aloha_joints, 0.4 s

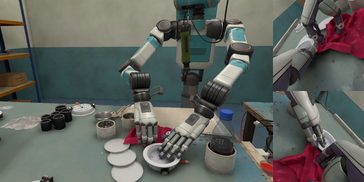R joints 40 36 -34 80 45 -59 3, 633 -250 795, 0 0 -100, 95 30 0, 40, tips 15 20 122, 21 75 123, 4 75 123, -13 76 120, -27 77 107. L joints 72 -6 -89 30 92 -38 -26, 659 -132 775, 1 -1 -100, -58 82 -1, 26, tips 56 -104 74, 27 -140 92, 5 -150 97, -17 -142 92, -39 -121 80. Torso joints 390. Camera 1183 -225 1148, -95 -12 -30, -13 99 -1
[1.264, -0.113, -1.560, 0.523, 1.612, -0.661, -0.451, 0.28, 0.056, -0.104, 0.074, 0.027, -0.140, 0.092, 0.005, -0.150, 0.097, -0.017, -0.142, 0.092, -0.039, -0.121, 0.080, 0.705, 0.631, -0.595, 1.396, 0.791, -1.035, 0.049, 0.43, 0.015, 0.020, 0.122, 0.021, 0.075, 0.123, 0.004, 0.075, 0.123, -0.013, 0.076, 0.120, -0.027, 0.077, 0.107, 0.390]

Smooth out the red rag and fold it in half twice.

[1.262, -0.124, -1.554, 0.499, 1.622, -0.673, -0.468, 0.29, 0.056, -0.104, 0.074, 0.027, -0.140, 0.093, 0.005, -0.149, 0.098, -0.017, -0.142, 0.092, -0.040, -0.119, 0.082, 0.702, 0.632, -0.595, 1.392, 0.791, -1.030, 0.047, 0.35, 0.015, 0.024, 0.122, 0.021, 0.071, 0.123, 0.004, 0.071, 0.123, -0.013, 0.071, 0.120, -0.027, 0.072, 0.108, 0.390]
